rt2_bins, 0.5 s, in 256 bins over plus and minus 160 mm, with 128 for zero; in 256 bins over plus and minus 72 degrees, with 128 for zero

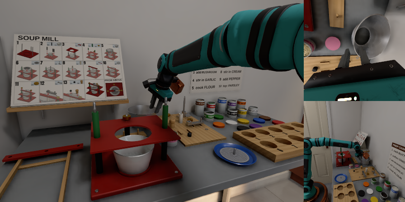R 796 115 115, 31 20 -93, 78 50 37, 28. Base. Camera 65 265 353, 95 -18 -26, -18 -98 1

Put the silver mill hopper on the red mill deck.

0 134 132 112 128 127 128 190 128 128 128
